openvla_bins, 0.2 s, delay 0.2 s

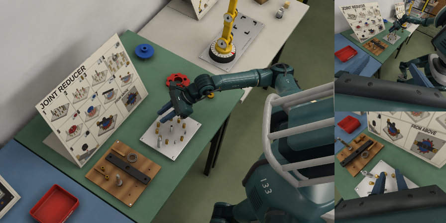R -18 18 1554, -72 54 44, -27 -79 55, 28. L -37 345 1030, 5 -40 91, 99 13 0, 110. Base. Camera 1363, 4 -57 -82

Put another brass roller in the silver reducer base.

101 148 112 126 121 125 83 128 128 128 128 128 128 255 128 128 128
